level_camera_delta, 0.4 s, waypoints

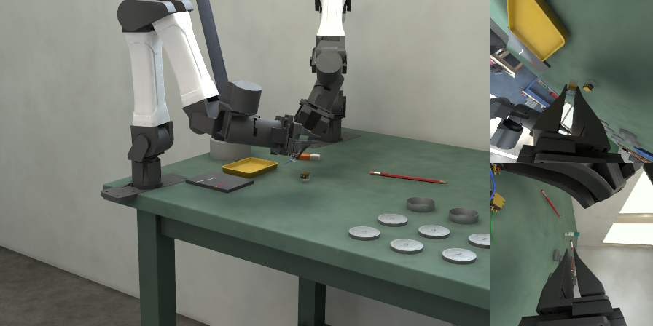R 144 408 1648, 97 18 18, 14 -97 19, 8. L 114 470 1766, -41 72 -56, 90 42 -11, 16. Camera 522, 0 27 96, 100 0 0

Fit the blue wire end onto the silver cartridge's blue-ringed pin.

R500500500500500501500 L420510545502522470496
